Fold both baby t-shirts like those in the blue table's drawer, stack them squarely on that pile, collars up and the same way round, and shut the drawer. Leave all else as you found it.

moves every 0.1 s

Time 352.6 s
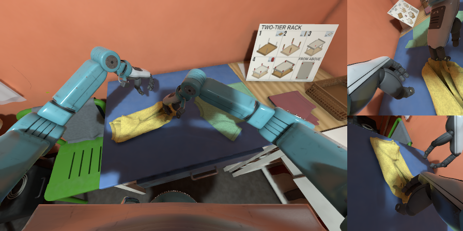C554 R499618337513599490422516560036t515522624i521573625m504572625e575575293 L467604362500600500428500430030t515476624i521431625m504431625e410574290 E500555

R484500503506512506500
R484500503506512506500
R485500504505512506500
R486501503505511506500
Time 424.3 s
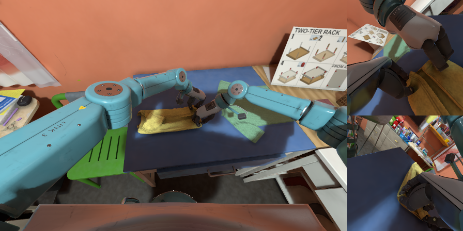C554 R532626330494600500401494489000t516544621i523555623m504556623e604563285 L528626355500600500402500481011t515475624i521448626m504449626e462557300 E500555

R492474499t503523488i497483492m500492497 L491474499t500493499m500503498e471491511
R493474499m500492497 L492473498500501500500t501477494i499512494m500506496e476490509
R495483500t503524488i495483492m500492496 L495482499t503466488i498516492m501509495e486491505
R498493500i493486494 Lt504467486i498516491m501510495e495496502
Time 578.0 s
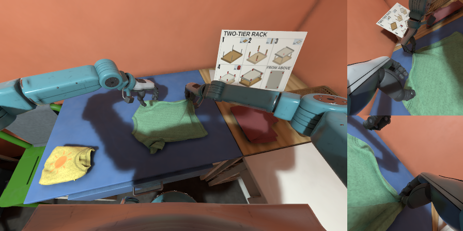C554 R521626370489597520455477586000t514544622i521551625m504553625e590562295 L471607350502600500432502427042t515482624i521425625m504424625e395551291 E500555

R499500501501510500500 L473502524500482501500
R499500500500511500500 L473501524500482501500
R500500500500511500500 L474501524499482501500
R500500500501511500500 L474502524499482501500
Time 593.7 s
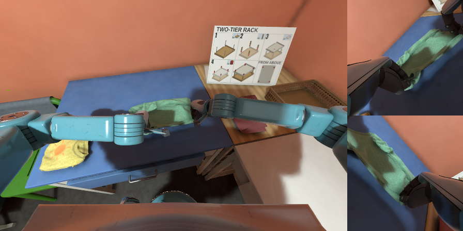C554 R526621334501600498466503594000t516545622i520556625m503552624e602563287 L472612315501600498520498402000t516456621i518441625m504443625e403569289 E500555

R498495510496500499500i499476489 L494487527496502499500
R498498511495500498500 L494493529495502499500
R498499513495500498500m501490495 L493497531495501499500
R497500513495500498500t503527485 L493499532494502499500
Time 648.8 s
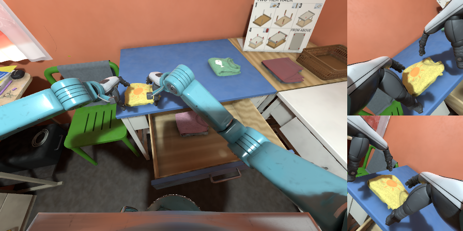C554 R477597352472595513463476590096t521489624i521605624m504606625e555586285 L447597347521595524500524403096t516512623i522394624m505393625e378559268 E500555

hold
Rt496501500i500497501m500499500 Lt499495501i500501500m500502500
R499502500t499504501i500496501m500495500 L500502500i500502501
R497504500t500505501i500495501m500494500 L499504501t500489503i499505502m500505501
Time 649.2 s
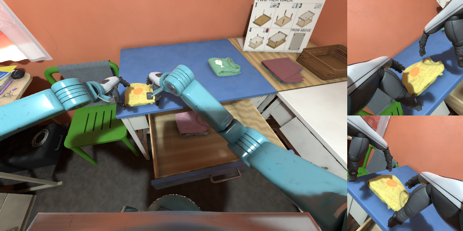C554 R477598352472595513463476590096t516491624i521602625m504603625e555586285 L447598347521595523500524403096t515507624i521396625m505395625e378559268 E500555

R495506500500501500500t500507501i500493501 L499506501499499500500t500495501i500506501
R494506500t500507500i500494500m500494500 L499506502t500495500i500507500m500507500
R494506500499501500500i500495500m500490500 L499506502t500494499i500507499m500511500
R495506501t499505500i500495500m500494500 L499506502500499500500t500498499i500506499m499511500
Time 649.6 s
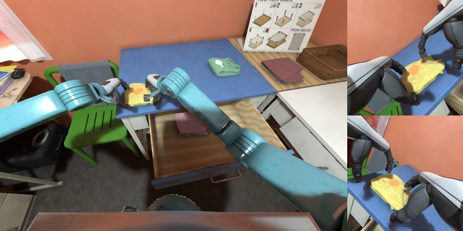C554 R475600352472595513464477591080t516499624i521594625m505594625e553587284 L447600348521595523501523403077t515499625i521407626m505406625e379560268 E500555

R495506501t499505500i500495500m500492500e499498502 L499506501t500495499i500508499m499512500
R495506500500501500500t500507500i500494500m500494500e501497503 L499506501t500495500i500504500m500505500
R495506500t500510500i500490500m500490500e501496504 L499506501499499500500t500490500i500508500m500505500
R495506500t500502500i500498500m500499500e500496504 L499506501t500489500m500506500
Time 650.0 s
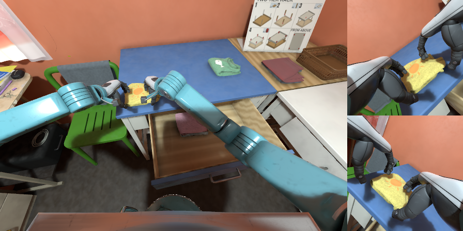C554 R473603352472595513465477591062t515508624i521585625m505585625e553586285 L447603348521595522503522403061t515491625i521415626m504414625e379561268 E500555

R495507500t500512500i500492500m500496500e500496504 L499507501t500489500i500510500m500511500
R496507501499501499500t500502500i500497500m499497500e500496504 L499506501t500499500i500501500m500501500
R497504501t500506500i500491500m499490500e499497503 L500504501t500489499i500508499m500504499
R498501500t500503500i500495500m500495500e500499501 Lt500499500i500504500m500504500
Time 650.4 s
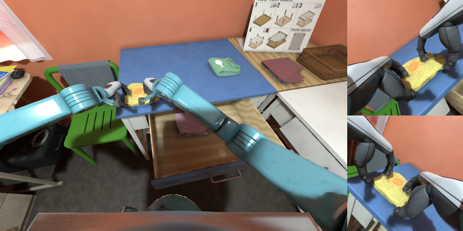C554 R471605353473596512466479591051t515513625i521579625m504579625e552584286 L446605349521595522503522403044t515481624i521423625m504421625e380562268 E500555

Ri500495500m500495500 Lt500497500i500505500
Rt500504500i500497500m500497500 Lt500497500i500503500m500501500
Rt500501500i500499500m500499500 Lt501483497i500511498m500504499
Rt501513498i500491499m500495499 Lt500499500i500501500m500501500
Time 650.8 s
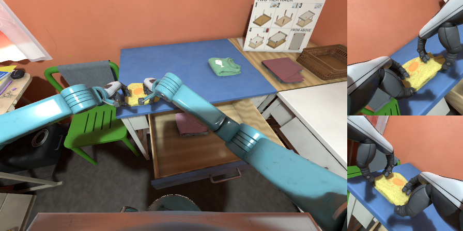C554 R471605352473595512466478591044t515517625i521575625m504576625e552584286 L446605349521595522503522403034t516476624i521429625m504425625e380562268 E500555

R500502500t500502500i500499500m500499500 L500502500i500497500
R500506500 L499506500t499508501
R500510500 L500510500
R500512500 L500512500t500502500
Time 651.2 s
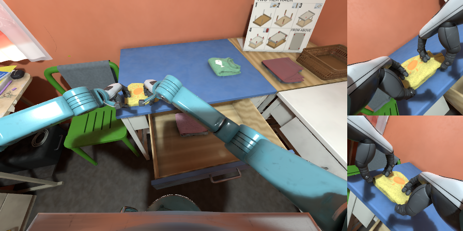C554 R471607352473596512466478591040t515519624i521574625m504574625e552585286 L446607349521595522503522403038t515480624i521426625m504426625e380563267 E500555

R500512500 L500512500
R500512500 L500512500
R500511500t500501500i500499500m500499500 L500511500i500499500
R500507501t500505499i500496499m500498499 L500507502t500495500i500502500m500502500
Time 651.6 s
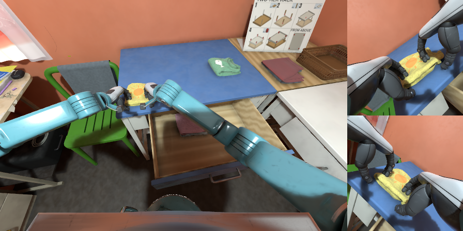C554 R471611353473595513466478591040t515519624i521574625m504575625e552586285 L446611349521595523503523403039t515480624i521426625m504426625e380565267 E500555

R499506503500500500500t501511498i500493499m500496499 L500505503t501488498i500507499m500504499
Rt502520496i500488498m500493499 L500505504499499500500t502478495i500513498m500507498
R499505504t502519496i500489498m500493499 L500505505t502477494i500513497m500507498
R499503503t502520494i500486496m500491498e501496503 L500502503t502480494i499513497m500508499
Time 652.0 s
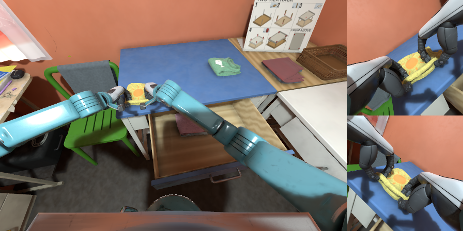C554 R470612354473595513466477591012t517538621i521562623m504569624e552586285 L446612350521595522504522402009t517459620i521438623m504433623e381566268 E500555

R499503503t500507498i500493498m500493499e501494504 L500501502t500493499i500507499
R499504503t499501500i500496500m500495500e500496503 L500502503m500505500
R499504502t499499501i500497500e500498502 L500503503t500499501
R499504502t499499501m500497501e500497503 L500503503t499501501i500502500
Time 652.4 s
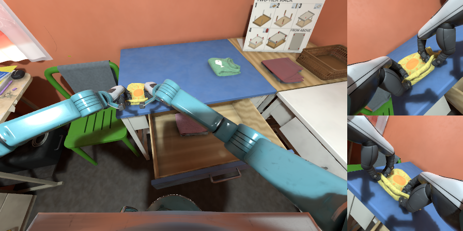C554 R470612355473595513466477591007t517540621i521559623m504564623e552584286 L446612352521595523504522403004t517458621i521441623m504438623e382566269 E500555

R499505503t500501501e501496504 L500503503t499502501
R499505503m500498501 L500503503t499503501i500499501m500501501
R499505503t500506498i500496499m500497500 L500503503t500499500i500501500m500501501
R499505503t500507498i500495499m500497500 L500503504t500496499i500502500m500501501
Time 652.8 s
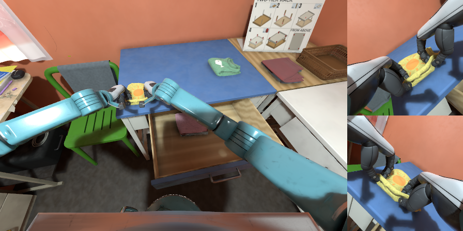C554 R469612356473595514466477591004t516540622i521557623m504560623e552583288 L446612353521595522504522403005t516461622i521442623m504440623e382566269 E500555

R499506503t500505498e500496503 Lt500496499
Rt500504499i499497500m500499501e501496503 L500504503t500497499m500500501
hold
Rt501514495i499491497m500497500 Lt501488496i499506498m500503500
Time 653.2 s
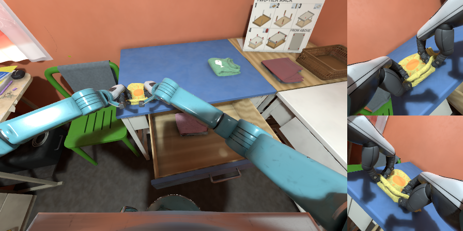C554 R469612357473595514466477591004t516538622i521556624m504559623e552582289 L446612353521595522504522403004t516461622i521443623m504442623e382566270 E500555

Rt503525488i499484493m500492498 Lt502477490i499513495m500506499
Rt503526488i499483493 Lt503474488i499515494m500507498
Rt503526487i500483492 Lt503475487i499516493m500507497
Rt504526487m501492497 Lt503474487i499517492m501508497
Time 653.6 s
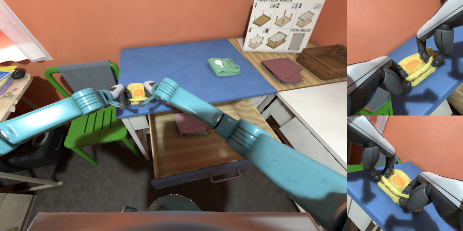C554 R469612357473595514466477591002t516540622i520556624m504557623e552581289 L446612353521595523504522403000t516459622i520443624m504444623e382566270 E500555

Rt504527487i501482492m501491497
R500502501 L499499501t504474487
R500495500i501481491 L499493500i501518492
R501490500m500491497 L499488501m500508497
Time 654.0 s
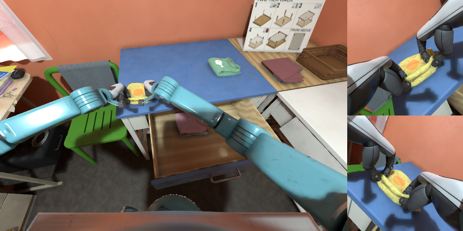C554 R469610356473595513466478591001t514540622i516556624m504557624e552581289 L446610353521595522504522402000t515459622i517443624m505444623e382566269 E500555

R501485500t505528486 L500484501t504473487
R500483501m500491496 L500483500
R500484501 L500484499t505473486i504519492e497490502
R500488500i503480491m501491496 L499489500m500509496
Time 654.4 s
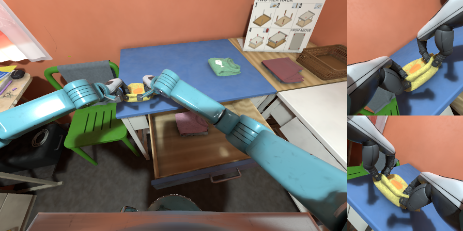C554 R469604357473595513466478591001t514540622i517556624m504556624e552579290 L446604353521595522504522403000t517458622i523443624m504445624e381563270 E500555

Lt504473486i500520491
L500499500t502472486i494518492
Rm500490495 Li492515493m501509496
Rt503529486i495482492
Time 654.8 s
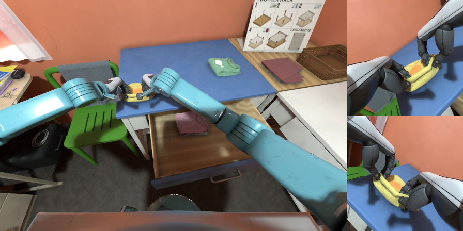C554 R469603357473595513466478591000t516540622i525554624m504557624e552579291 L446603353521595522504522402000t514457622i524446624m504445624e381562270 E500555

Lt505473486i495517492m501510496
Li500520491
Rt503530485i495482491m501489495
Lt505472485m501511495
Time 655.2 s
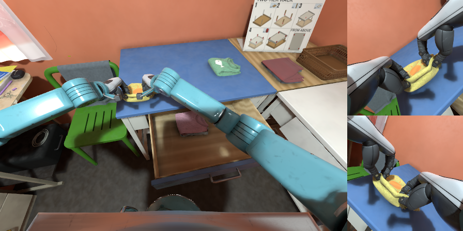C554 R469603357473595513466478591000t515540623i521554625m503556624e552579291 L446603353521595522504522402000t513457622i521445624m504445624e381562270 E500555

Ri496481491
Ri500480490
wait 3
Ri500479490
hold
R500499500 L500499500
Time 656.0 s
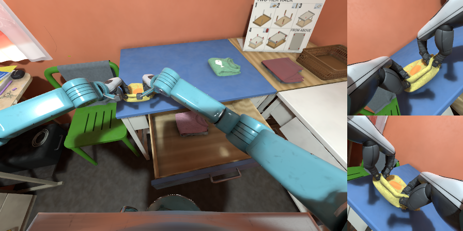C554 R469603357473595513466478591000t514540623i520554625m503556624e552579291 L446603353521595522504522402000t513457622i521445624m505445625e381562270 E500555

R501491502502501501500 L500491502502500500500
R501481504504501502500 L500480503505499500500
R501475505505501502500 L499475504506499500500
R501474505505501502500m502489495 L500475504506499500500
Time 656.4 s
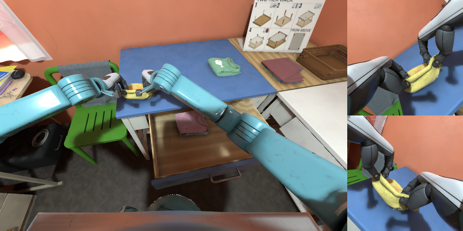C554 R469597358471594517467473591000t514540623i520554625m503556624e553577292 L446597354520594527505527404000t513457622i521445624m505445625e381561270 E500555

R504475505506501503500 L503475504506499500500
R508476504507502503500 L507475504507498500500
R510477504507502503500e512497503 L509476504507498500500
R511478504506501503500 L510478504507498500500
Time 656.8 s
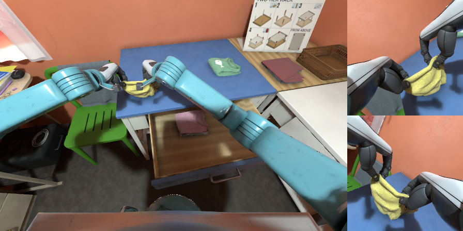C554 R472587360468591527471464589000t514540623i520554625m505556625e556576293 L449586356520591537507536407000t513457622i521445624m505445625e381560272 E500555

R519484502505501502500 L518484502505499500500e509501512
R528492499503501501500 L528492499504500500500e516505517
R534497498502500501500 L534496498503500500500
R535497498502500501500 L535497497502499500500
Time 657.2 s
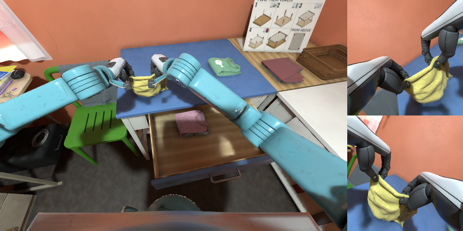C554 R482582360466588532472458587000t514540623i520554625m505556625e565577292 L459582357520588542508542409000t513457622i521445624m505445625e387562278 E500555

R535497497502500501500 L534497497502499500500
R535497497502501501500 L534498497503500500500
R535498498502501501500 L534497498503500500500
R534498498 L534498498e528505517
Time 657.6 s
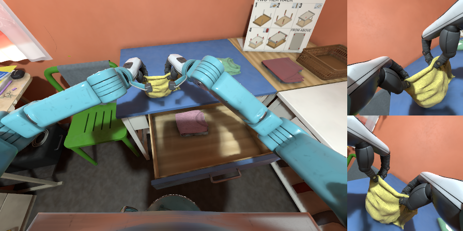C554 R497580359465587535474455585000t514540623i520554625m505557625e578580288 L473580355519587546508545411000t513457622i521445624m505445625e399566285 E500555

R532499497501500500500 L532499497502499500500e527503516
R530500497502500500500 L530500497
R528501497 L528501497501500500500
R528501497e526496489 L527501497
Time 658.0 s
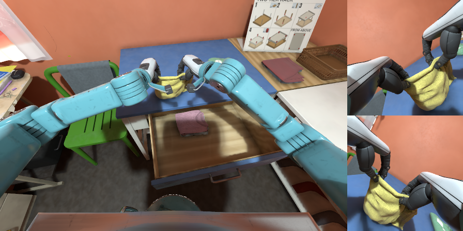C554 R509580358465586537474453585000t514540623i520554625m505557625e589580283 L486580354519586547509546412000t513457622i521445624m505445625e410568291 E500555

R528501497e526495488 L527501496501500500500
R528502497501500501500e525496486 L528501497
R528501498 L528501497501500500500
R528501498 L528502497501500500500
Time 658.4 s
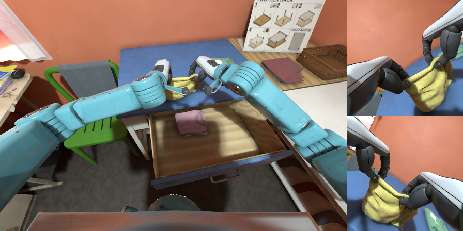C554 R521581357464585538475452584000t514540623i520554625m505557625e599578277 L497581353519586548509547412000t513457622i521445624m505445625e420570294 E500555

R528502497501501500500 L527501497
R527501497 L526501497501500500500
R518501498 L518501498e516498504
Le506497502
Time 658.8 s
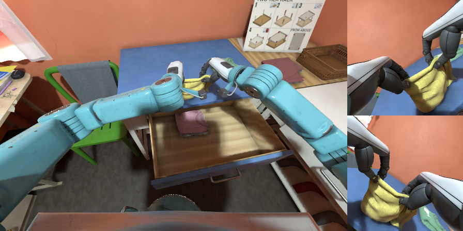C554 R531581356464585539476451584000t514540623i520554625m505557625e607576272 L507581352519585549509549413000t513457622i521445624m505445625e430571296 E500555

hold
R500500500
hold
hold
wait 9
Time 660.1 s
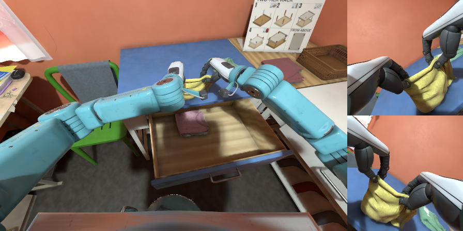C554 R531581356464585539475451584000t514540623i520554625m505557625e607576272 L508581352519585549509549413000t513457622i521445624m505445625e430570296 E500555

B500499501
B498492504
B494480511
L502499499 B489466519
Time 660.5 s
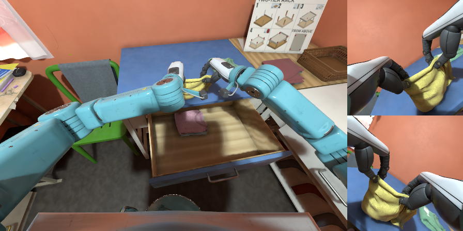C554 R531581356464585539475451584000t514540623i520554625m505557625e608576271 L508581352519585549509548413000t513457622i521445624m505445625e430570296 E500555

B485455525
B483447529
B482443531
B482442532
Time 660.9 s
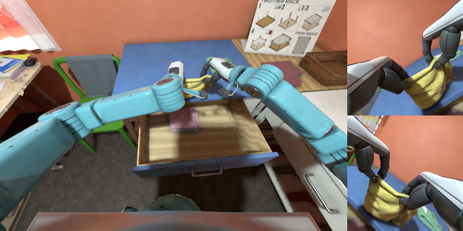C554 R531581356464585539475451584000t514540623i520554625m505556625e607576272 L508581352519585549509549413000t513457622i521446624m505445625e430570296 E500555

B483445531
B485451527
B488461522
B491472516
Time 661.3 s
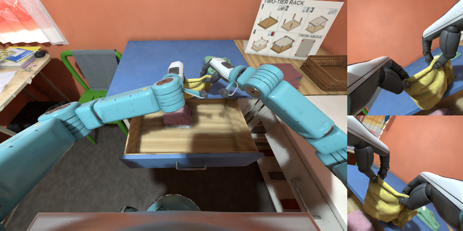C554 R531581356464585539476451584000t514540623i520554625m505556625e605576272 L507581352519585549509549413000t513457622i521446624m505445625e428570297 E500555

B495485509
hold
hold
hold
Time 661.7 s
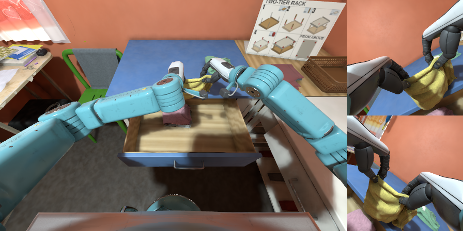C554 R531581356464585539475451584000t514540623i520554625m505556625e607576271 L508581352519585549509549413000t513457622i521446624m505445625e430570296 E500555

hold
hold
hold
hold
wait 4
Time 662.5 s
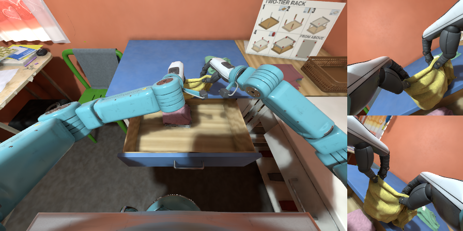C554 R531581356464585539475451584000t514540623i520554625m505556625e607576272 L508581352519585549509549413000t513457622i521446624m505445625e430570296 E500555

R493506488498503499500 L493506492498504500500
R486513477496506499500 L485512483496508500500
R481515471496508499500 L480516479496510501500
R482515471496509498500 L481515480496511501500
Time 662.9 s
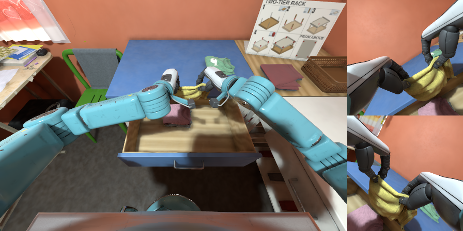C554 R527585348468587538481455587000t514540623i520554625m505556625e603581270 L503585346523587544501545411000t513457622i521446624m505445625e421572293 E500555

R483515471495509498500 L483516480495511501500
R483516472495507499500 L482516479495510500500e467499486
R484521472495504499500m499488495 L483521477495506500500
R486527472495501498500 L485526475495503501500
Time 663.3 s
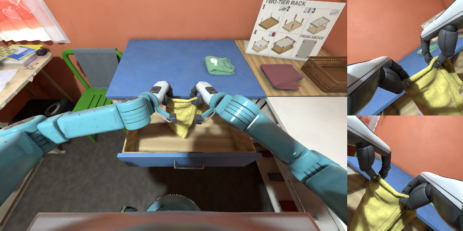C554 R520593336473590535489461591000t514540623i520554625m505556625e596589267 L496593337527589535489539409000t513457622i521446624m505445625e408573287 E500555

R487529472495499498500 L487530473495501501500
R487530473495499499500t505531484e495512485 L486530473495501501500
R486530473495499499500e495511484 L486530472495501501500
R487528474496499499500e494511484 L487528474495501501500
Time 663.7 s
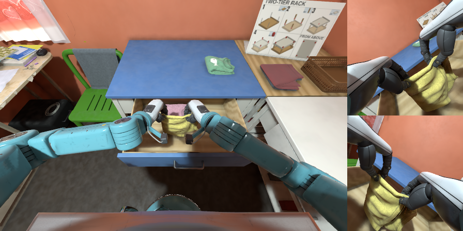C554 R513607323474593528487468594000t514540623i520554625m503556625e593595261 L490607324526592528487532406000t513457622i521446624m505445625e401578279 E500555

R492518483 L492518483
hold
hold
hold
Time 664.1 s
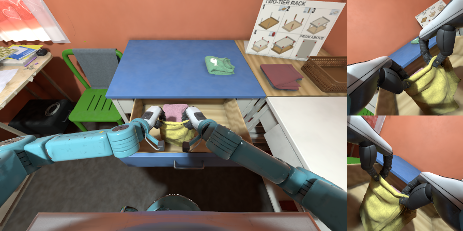C554 R512610320474593527487469594000t514540623i520554625m503556625e592597258 L488610321526593526486530406000t513457622i521446624m505445625e399579276 E500555

hold
hold
hold
hold
